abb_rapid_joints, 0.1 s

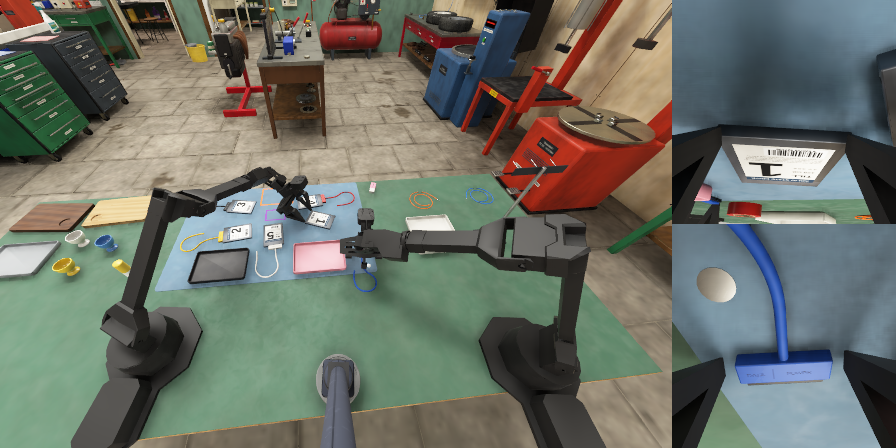R joints 62 29 93 -30 49 80, 360 -71 817, 43 1 -90, -1 100 0, 60. L joints 22 49 61 43 71 -99, 530 134 820, -18 -63 -76, 96 -27 0, 63. Camera -82 2 1466, 66 2 -75, 3 -100 0
T_ROB_R: MoveAbsJ [61.9,29.0,93.3,-30.1,48.7,79.6], vmax, fine, tool0;
T_ROB_R: g_MoveTo 60.0;
T_ROB_L: MoveAbsJ [22.3,49.4,60.9,43.4,70.8,-98.7], vmax, fine, tool0;
T_ROB_L: g_MoveTo 62.7;

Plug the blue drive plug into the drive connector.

T_ROB_R: MoveAbsJ [61.9,29.0,93.4,-30.2,48.7,79.8], vmax, fine, tool0;
T_ROB_R: g_MoveTo 53.7;
T_ROB_L: MoveAbsJ [22.3,49.4,61.0,43.5,70.8,-98.8], vmax, fine, tool0;
T_ROB_L: g_MoveTo 63.0;
